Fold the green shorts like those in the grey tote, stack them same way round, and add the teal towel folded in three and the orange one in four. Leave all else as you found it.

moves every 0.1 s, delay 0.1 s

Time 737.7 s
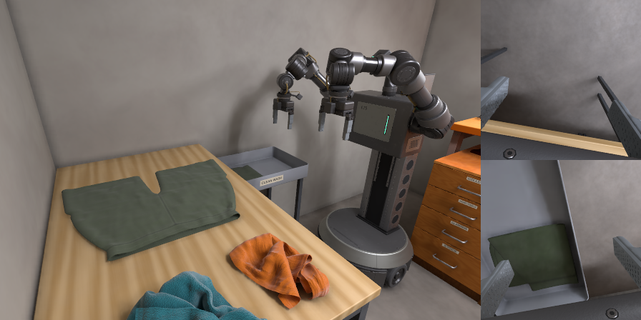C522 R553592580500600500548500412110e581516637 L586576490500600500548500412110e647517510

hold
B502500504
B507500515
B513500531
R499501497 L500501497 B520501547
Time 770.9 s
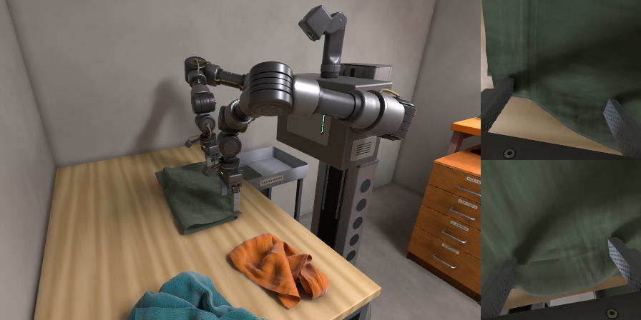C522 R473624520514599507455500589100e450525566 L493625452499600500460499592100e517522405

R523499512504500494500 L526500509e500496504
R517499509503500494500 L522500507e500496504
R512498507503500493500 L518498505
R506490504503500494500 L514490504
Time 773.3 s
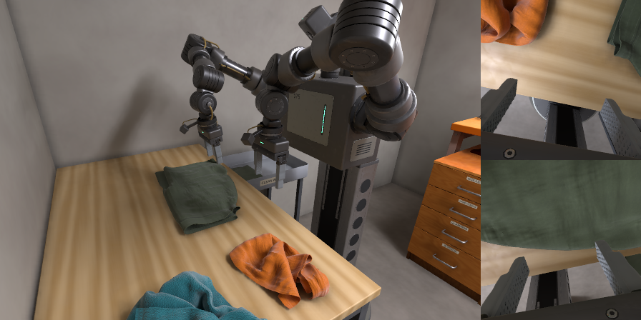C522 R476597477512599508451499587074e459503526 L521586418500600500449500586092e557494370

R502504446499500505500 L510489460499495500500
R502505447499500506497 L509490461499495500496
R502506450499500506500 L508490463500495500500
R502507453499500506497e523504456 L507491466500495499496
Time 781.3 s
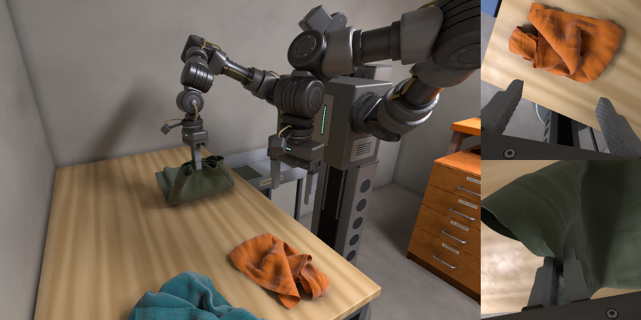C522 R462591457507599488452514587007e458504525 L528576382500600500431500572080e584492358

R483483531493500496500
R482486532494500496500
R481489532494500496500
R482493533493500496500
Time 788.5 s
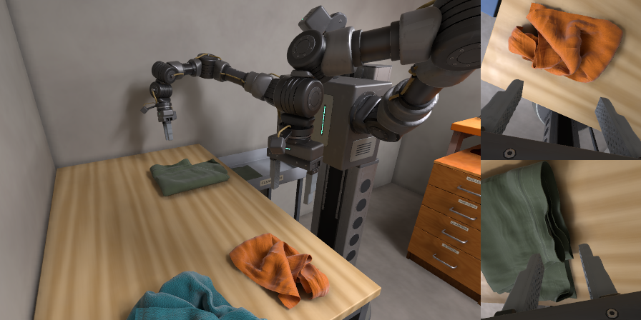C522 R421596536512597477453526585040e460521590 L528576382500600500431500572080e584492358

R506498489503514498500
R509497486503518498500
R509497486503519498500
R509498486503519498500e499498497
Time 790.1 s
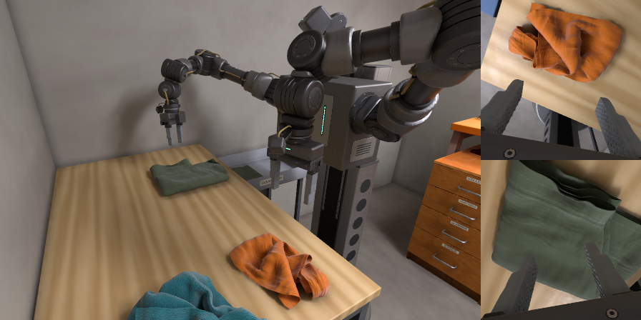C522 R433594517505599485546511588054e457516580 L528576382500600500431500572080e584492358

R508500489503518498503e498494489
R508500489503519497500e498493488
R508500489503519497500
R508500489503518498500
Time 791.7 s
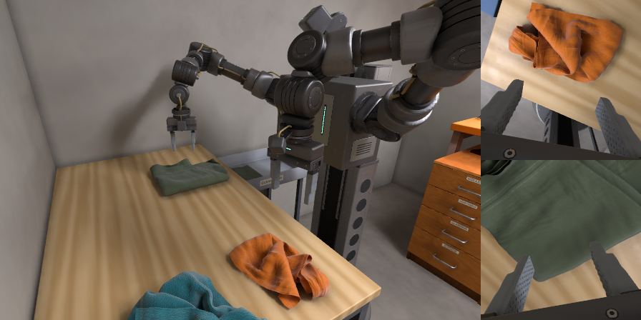C522 R444595501500600493599500512063e455509563 L529576382500600500431500572080e584492358

R507504491501517501500
R507505491502517501500
R507505492502517501500
R507506492501517500500
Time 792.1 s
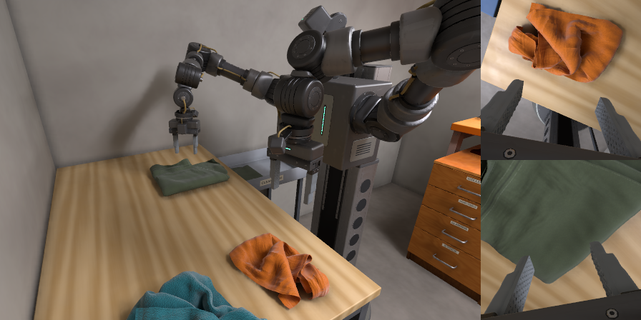C522 R447597497498600496599502484063e454510557 L528576382500600500431500572080e584492358

R507506493501517501500
R506506493501517501500
R506506492502517501500
R507507492502517500500
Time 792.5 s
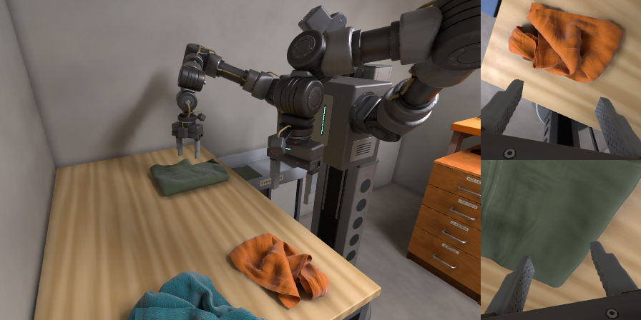C522 R449600494496600498592503461063e453511552 L528576382500600500431500572080e584492358

R507508492501517500500e499501485
R506508493501518501500
R506508494501517501500
R507508494502517501500
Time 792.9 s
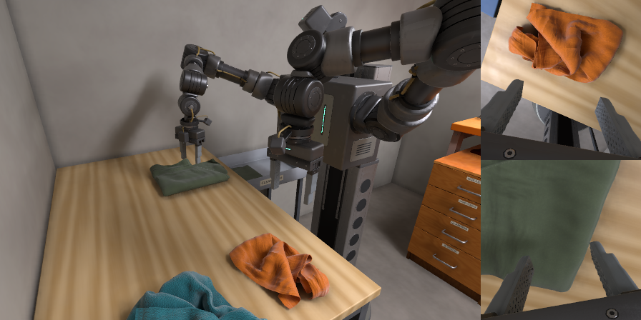C522 R452602491495600501582504443063e452512547 L528576382500600500431500572080e584492358

R507508494502517501503
R507508493501517501500e502499484
R507508494501517500500e504494484
R506508495501516500500
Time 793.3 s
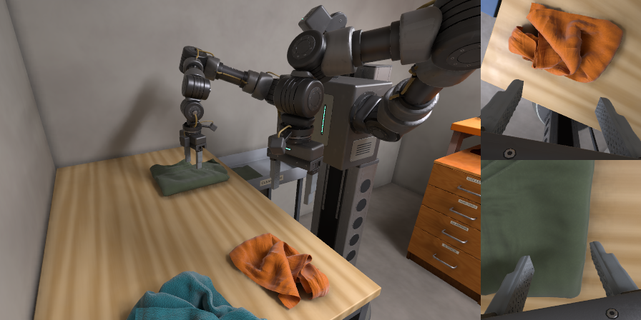C522 R455606488495600505564507423066e453512539 L528576382500600500431500572080e584492358

R505507494501513500500e493524491
R503505496501509500500e486546499
Re489538503
R499501502500502500500
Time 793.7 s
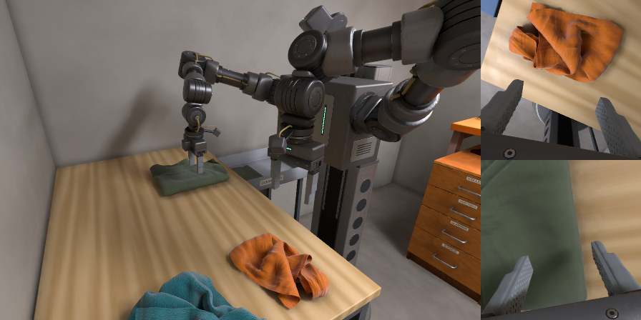C522 R457608486496600507550508414066e449524538 L529576382500600500431500572080e584492358

hold
hold
R501506500500499500500e501498498
R500514500500498500500e501497496
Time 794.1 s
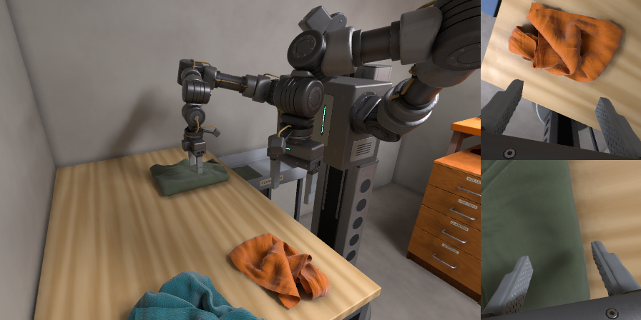C522 R457609486496600507549508413066e449525538 L529576382500600500431500572080e584492358

R500520500500498500500e501498494
R500522500500498500500e501500493
R500524501500498500500e501501492
R500524501500497500500e501502492
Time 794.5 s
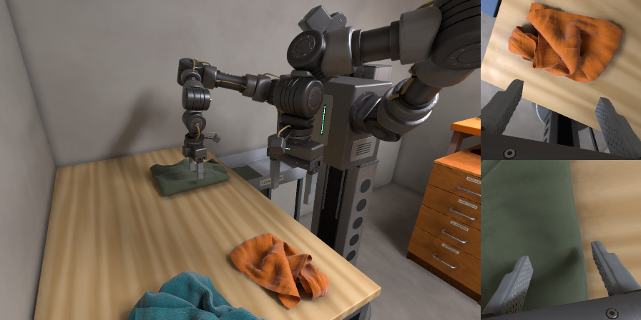C522 R456617486496600507552509415066e449524535 L528576382500600500431500572080e584492358

R500521501e500505493
R501517501500498500500
R501510501
hold
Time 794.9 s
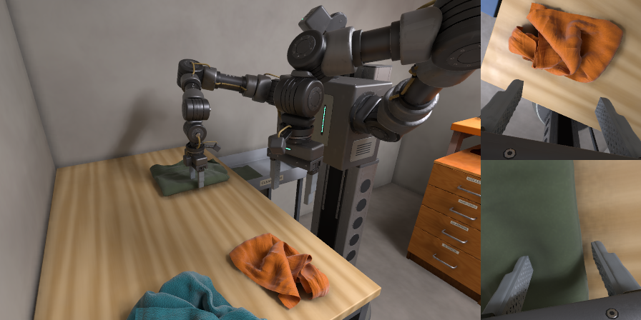C522 R457625487496600508554509417066e449527533 L528576382500600500431500572080e584492358

hold
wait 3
R499500501
hold
hold
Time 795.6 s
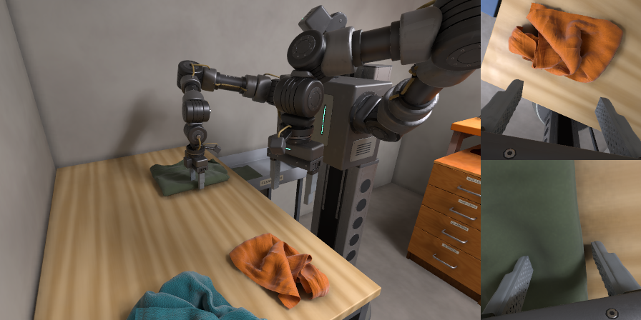C522 R457625487496600507555509417066e449527534 L528576382500600500431500572080e584492358

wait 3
R500501500
R500503500
R500504500
R500503500
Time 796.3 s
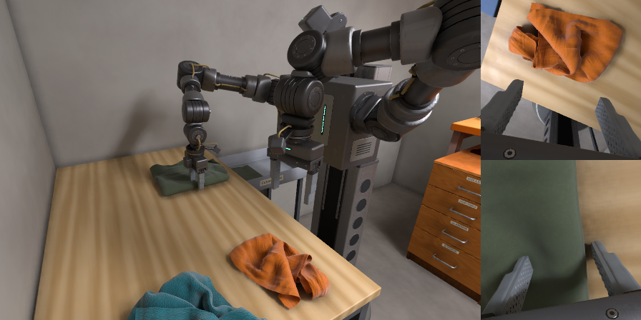C522 R456626487496600507554509417066e449528534 L528576382500600500431500572080e584492358

R500503500
R500503500
R500503500
R500503500500500500493
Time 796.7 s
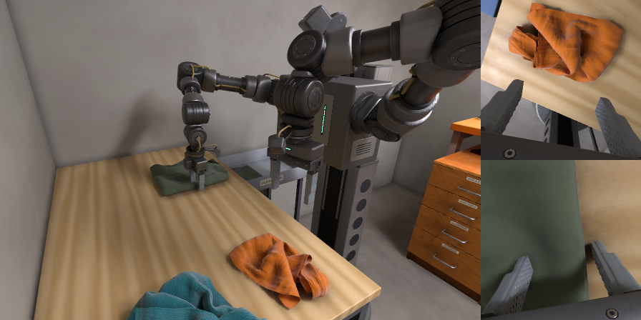C522 R456627487496600508554509417066e449528533 L528576382500600500431500572080e584492358

R500503501
R499502503500500500486
R499501503
R499502502500500500492
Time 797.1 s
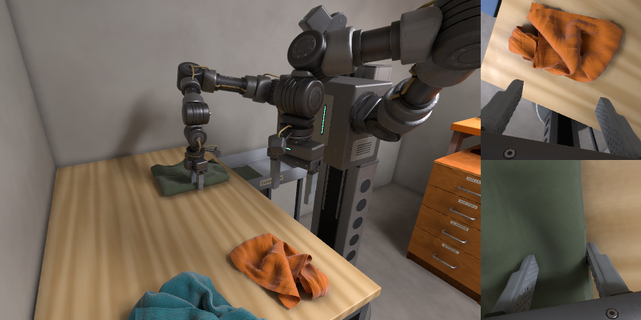C522 R456627488495600508554509417051e449529534 L528576382500600500431500572080e584492358

R499503503
R499503503499500500493
R498503503
R499503502499500499492
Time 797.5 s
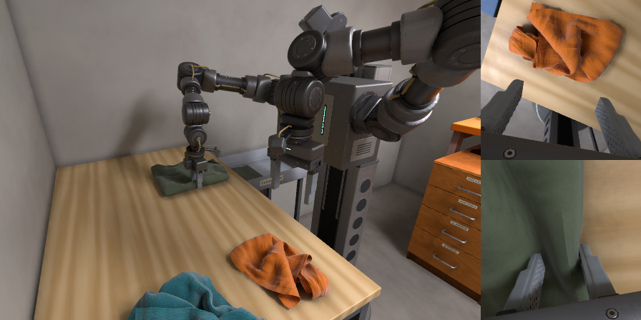C522 R456627489494600508554510417037e448529534 L529576382500600500431500572080e584492358

R499503503
R498503504500500499490
R498503504
R498504505500500500492
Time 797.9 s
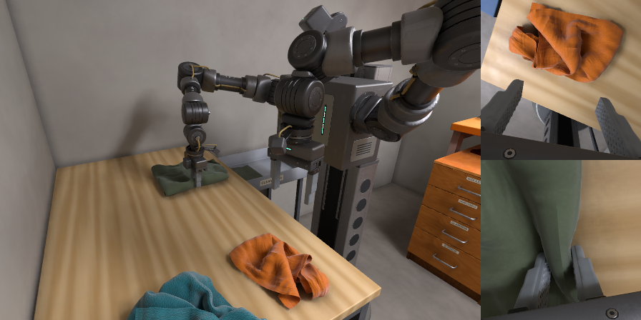C522 R455627489495600508555509417022e448529536 L529576382500600500431500572080e584492358

R498503505
R498504505500500500492
R498504505
R498503505501500499493
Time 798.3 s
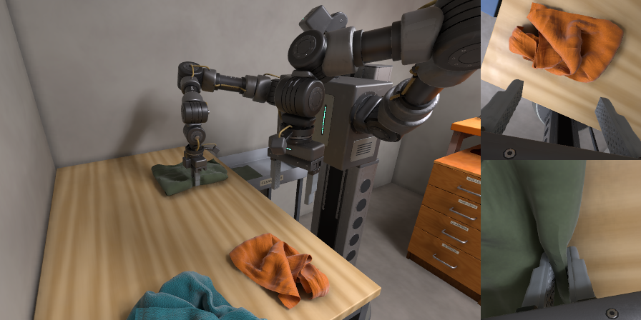C522 R455627490495600507555509417014e448528537 L529576382500600500431500572080e584492358

R498503505501500499493
R498504505501500500493
R498504504
hold
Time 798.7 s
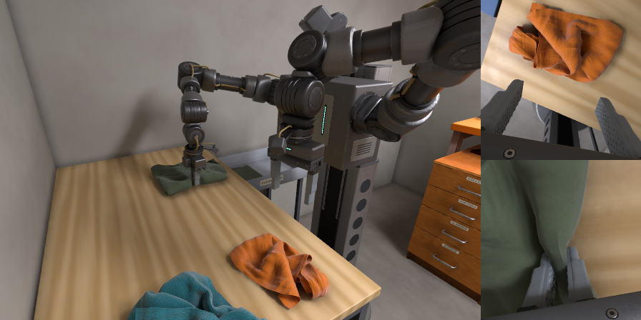C522 R454627491495600507555509417013e448528538 L529576382500600500431500572080e584492358

hold
R499503503
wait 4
R498493504500500499500
R496485507
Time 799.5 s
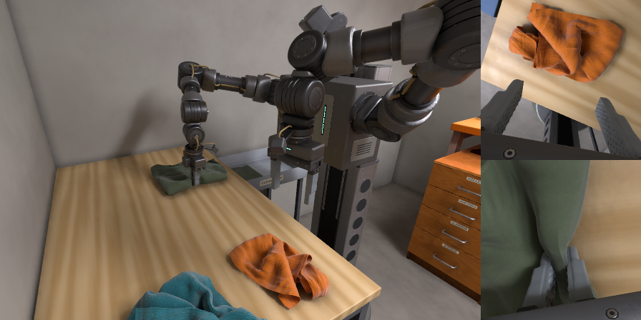C522 R454627491495600508555509417013e448528539 L529576382500600500431500572080e584492358

R495478509499500499500
R496476508
R496474508
R496474508500499499500
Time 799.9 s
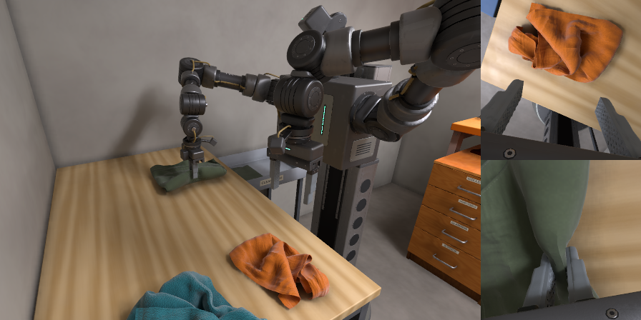C522 R452618495496600506555507417013e449522545 L528576382500600500431500572080e584492358

R495474509499499499500
R494474509499500499500e506481516
R495474510e508476514
R495473510499500499500e510474514
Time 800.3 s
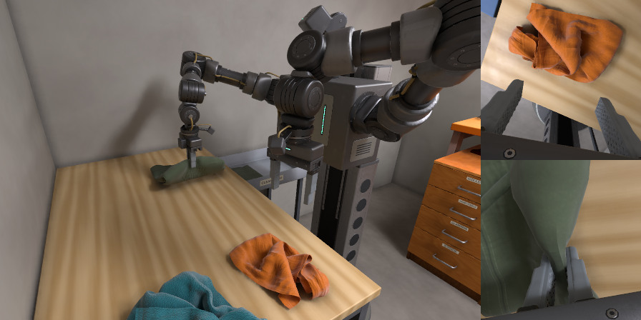C522 R450608498497600505555506417013e451514551 L528576382500600500431500572080e584492358

R494472511499499499500e510476516
R493471512499498499500
R492469514499498499500
R491468516499498499500
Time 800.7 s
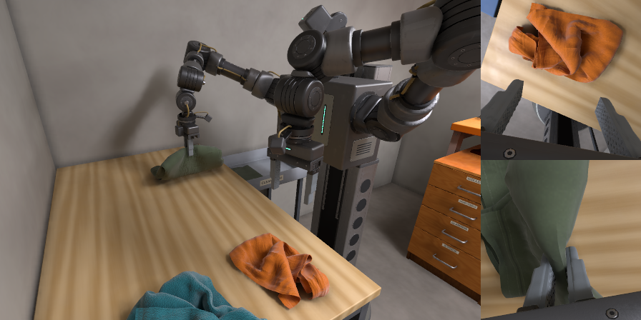C522 R448596503498600504557504418013e455506559 L528576382500600500431500572080e584492358

R491468515499499499500e514478519
R493470513498499499500e516476516
R495472510498498499500
R497476507499497499500
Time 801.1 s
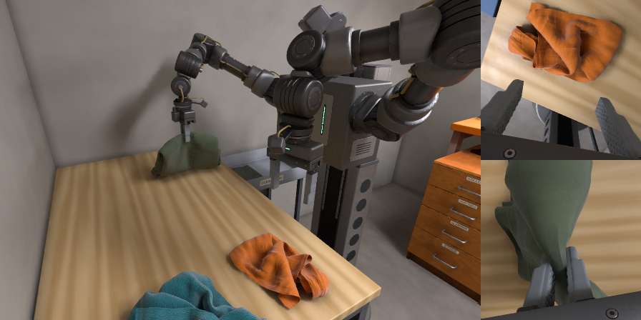C522 R444584509500600501559501419013e461499566 L528576382500600500431500572080e584492358

R498481504500493500500
R499484500500488500500
R501485497500485500500
R502485496500485500500
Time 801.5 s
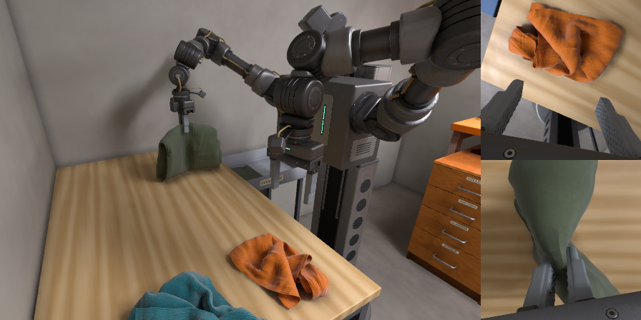C522 R444578510500600500566500425013e463496567 L528576382500600500431500572080e584492358

R502485495500485500500
R502486494500484500500
R503488493500485500500
R503489493500485500500
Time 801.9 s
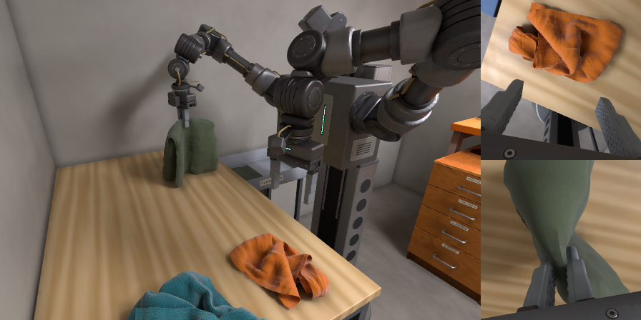C522 R444571508500600500582500443013e465492565 L528576382500600500431500572080e584492358

R503490492500485500500
R503492492500485500500
R503494492500485500495
R503495492500484500495
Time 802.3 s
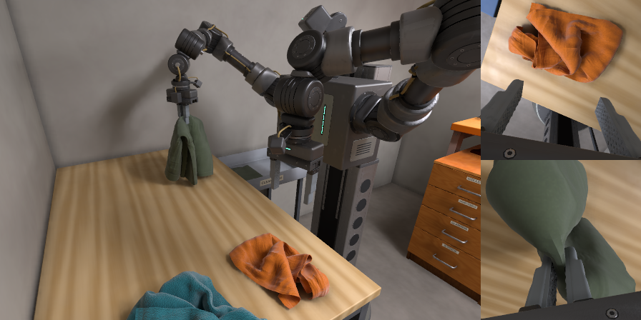C522 R446568504500600500592500461010e466490562 L528576382500600500431500572080e584492358

R503496492500483500495
R504497492500482500500
R504497492500481500500
R504497492500481500500
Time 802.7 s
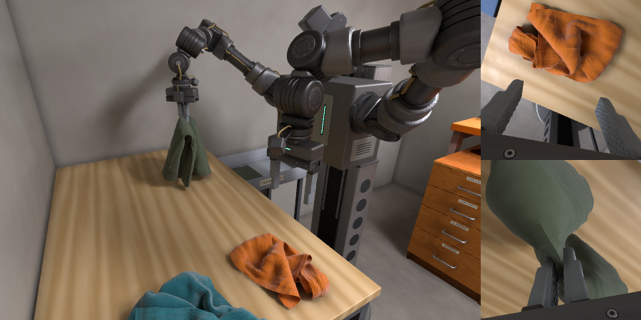C522 R447567501500600500599500485007e466488559 L528576382500600500431500572080e584492358

R503497491500481500500
R504498491500481500500
R504498491500481500500
R505498491500481500500e504494492
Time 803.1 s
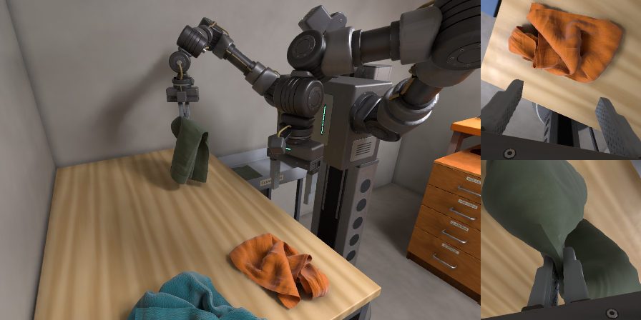C522 R448566498500600501600500508007e467488556 L528576382500600500431500572080e584492358

R504497490500481500500e504494491
R505498490500481500500e503495491
R505498489500481500500e502496491
R505498489500481500500e503496491
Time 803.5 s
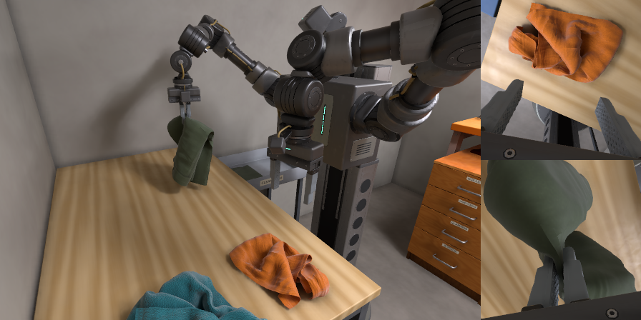C522 R450566494500600501593500537007e468485552 L528576382500600500431500572080e584492358

R504498489500481500500e503496490
R505498489500481500500e503496490
R505498488500481500500e503496490
R506498488500481500500e503497490
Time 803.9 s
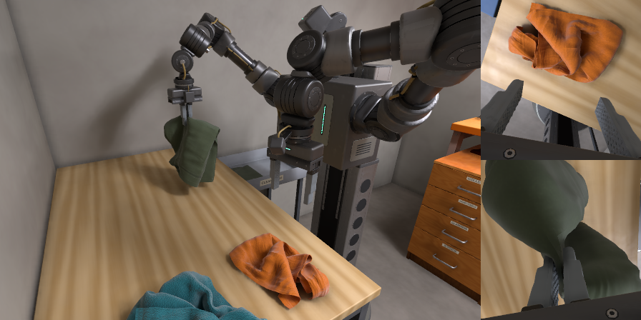C522 R452565489500600501580500560007e469484548 L528576382500600500431500572080e584492358

R506499488500481500500e503497490
R506499488500481500500e504497489
R506498487500481500500e504496488
R506498487500481500500e504496489
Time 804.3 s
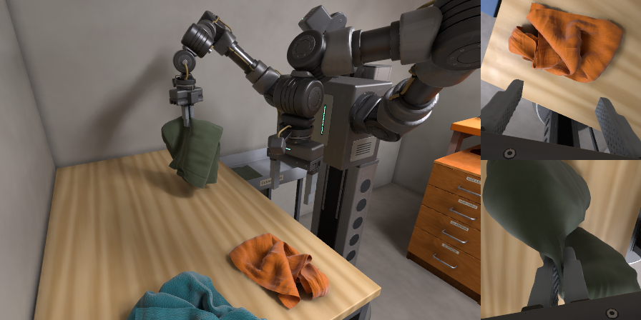C522 R454565484499600501562500579007e470483543 L528576382500600500431500572080e584492358

R506498486499480500500e504496488
R506499486500480499500
R506499486500481500500
R507499486500481500500
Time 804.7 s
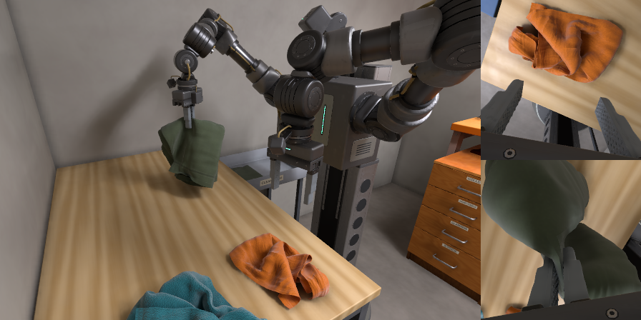C522 R456565479500600501538500592007e472481538 L528576382500600500431500572080e584492358

R507499485499481500500
R506499486500482500500
R504499491500488500500
hold
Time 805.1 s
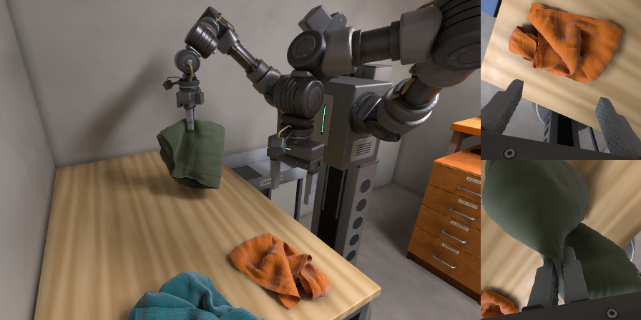C522 R458565473499600500514500599007e473481533 L528576382500600500431500572080e584492358

hold
hold
hold
hold
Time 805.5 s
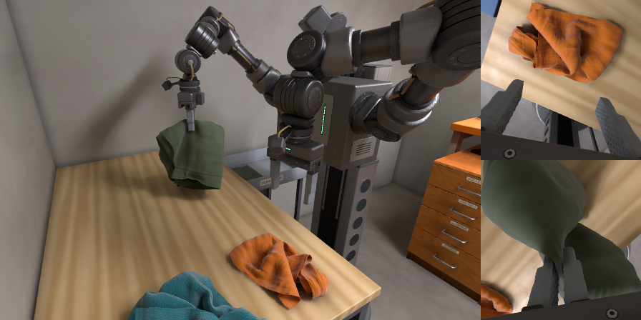C522 R459565472500600500512500599007e473481533 L528576382500600500431500572080e584492358

hold
hold
hold
hold
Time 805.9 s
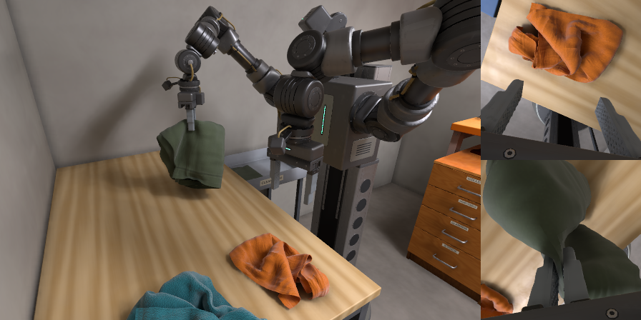C522 R459565472500600500512500599007e473481533 L528576382500600500431500572080e584492358

hold
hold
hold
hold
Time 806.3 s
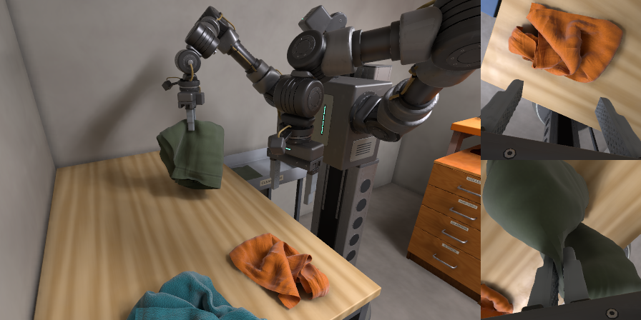C522 R459565472500600500512500599007e473481533 L528576382500600500431500572080e584492358

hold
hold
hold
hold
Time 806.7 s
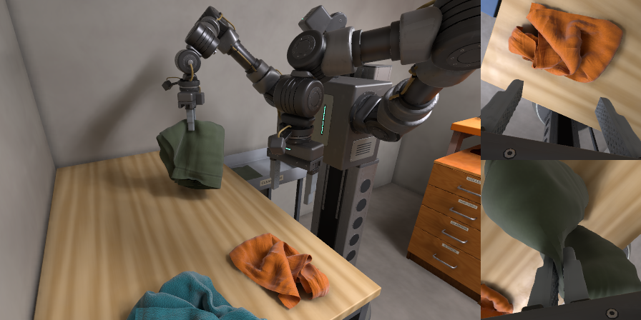C522 R459565472500600500512500599007e473481533 L528576382500600500431500572080e584492358

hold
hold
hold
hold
